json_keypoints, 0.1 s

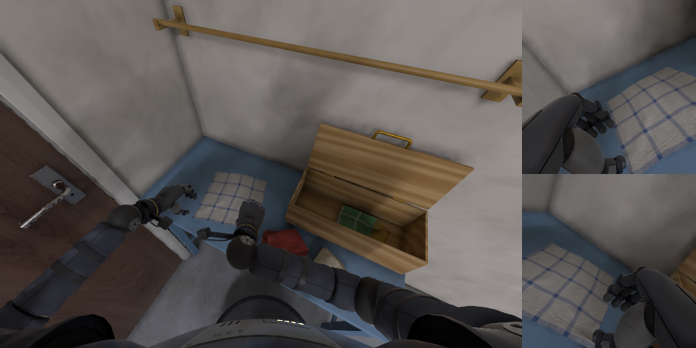R 419 56 97, 30 12 -95, 94 -23 27, 40, tips 15 19 124, 21 75 125, 4 75 125, -12 76 122, -28 77 109. L 472 253 96, 19 -25 -95, -93 27 -26, 40, tips 15 -20 125, 21 -74 125, 4 -75 125, -13 -75 122, -28 -77 109. Base. Head 0 52. Camera 125 0 715, 61 0 -79, 0 -100 0
{"right": {"points": [383.2, 41.8, 211.0, 390.8, 63.1, 89.4, 447.2, 49.1, 105.3], "thumb": [14.5, 19.4, 124.0], "index": [21.2, 74.6, 125.3], "middle": [3.8, 74.6, 125.0], "ring": [-12.4, 75.6, 121.8], "little": [-27.5, 77.4, 109.1]}, "left": {"points": [448.2, 283.4, 210.0, 443.7, 261.5, 88.4, 499.3, 245.3, 104.0], "thumb": [14.9, -19.6, 124.6], "index": [20.9, -74.4, 125.3], "middle": [3.8, -74.7, 125.2], "ring": [-12.6, -74.8, 121.8], "little": [-27.7, -77.1, 109.3]}, "base": [0.0, 0.0, 0.000], "head": [0.000, 0.909]}

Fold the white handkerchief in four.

{"right": {"points": [401.7, 36.9, 208.8, 403.7, 57.5, 86.4, 464.0, 43.4, 101.6], "thumb": [14.6, 17.8, 123.9], "index": [21.2, 75.8, 125.3], "middle": [3.8, 76.7, 125.0], "ring": [-12.4, 76.8, 121.7], "little": [-27.5, 78.6, 109.0]}, "left": {"points": [465.4, 274.4, 208.1, 456.1, 256.4, 85.6, 515.7, 238.2, 100.4], "thumb": [15.0, -17.1, 124.5], "index": [20.8, -76.4, 125.3], "middle": [3.8, -75.7, 125.2], "ring": [-12.5, -76.8, 121.7], "little": [-27.6, -78.9, 109.2]}}
